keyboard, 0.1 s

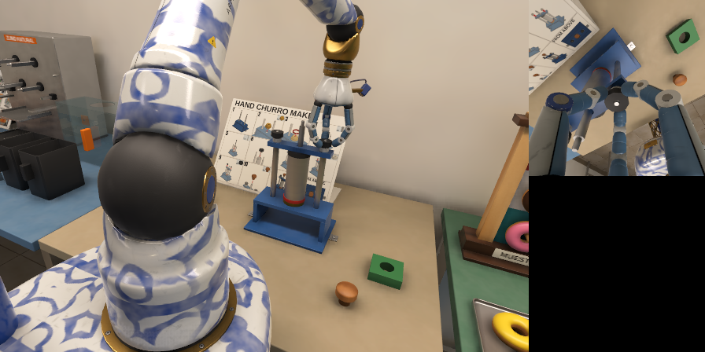R 160 244 713, -1 100 1, -6 1 -100, 28, tips 0 -22 146, 21 3 146, -17 15 147. Base. Camera 511, 2 44 90, 100 -5 0

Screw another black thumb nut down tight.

> r1 z4 thumb 0 -1 0 middle -1 1 0
